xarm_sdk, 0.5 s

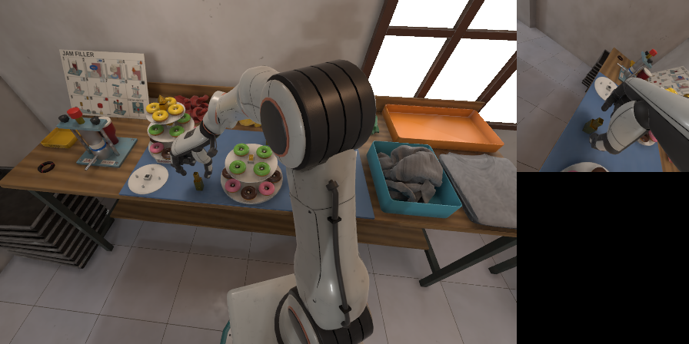R 579 235 101, -1 0 -100, 36 93 0, 40, tips 21 24 177, 21 110 178, 9 61 105, -14 58 93, -31 56 84. Base. Camera 17 139 725, 63 -15 -76, -23 -97 0
arm.set_servo_cartesian([579.0, 234.7, 101.2, -179.8, -0.5, 159.1])
arm.set_gripper_position(250)
arm.move_thumb(21.4, 24.4, 176.7)
arm.move_index(21.3, 110.1, 178.0)
arm.move_middle(8.8, 61.4, 105.0)
arm.move_ring(-13.7, 57.5, 93.3)
arm.move_little(-30.6, 55.7, 84.4)
base.move(0.0, 0.0, 0.0)

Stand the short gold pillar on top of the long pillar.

arm.set_servo_cartesian([579.4, 234.8, 89.4, -179.9, -0.4, 159.1])
arm.set_gripper_position(173)
arm.move_thumb(21.4, 32.6, 176.8)
arm.move_index(21.3, 100.6, 178.0)
arm.move_middle(8.9, 61.4, 105.1)
arm.move_ring(-13.7, 57.5, 93.4)
arm.move_little(-30.4, 55.7, 84.5)
base.move(0.0, 0.2, 0.0)
